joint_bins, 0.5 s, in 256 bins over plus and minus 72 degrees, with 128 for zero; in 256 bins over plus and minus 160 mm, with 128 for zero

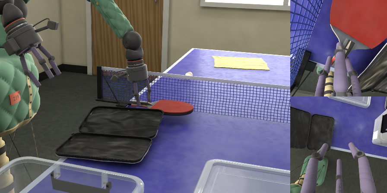R joints 16 11 -9 139 106 -6 5, 486 -303 270, 56 3 -83, 59 -71 38, 62. L joints 6 19 69 48 148 -35 -107, 592 203 53, 18 -1 -98, 81 -56 16, 46. Torso joints 236. Camera 1079 -1252 567, -29 91 -31, 95 32 2

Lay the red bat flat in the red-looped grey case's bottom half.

128 128 128 128 128 128 128 156 115 99 150 138 108 141 159 90 128
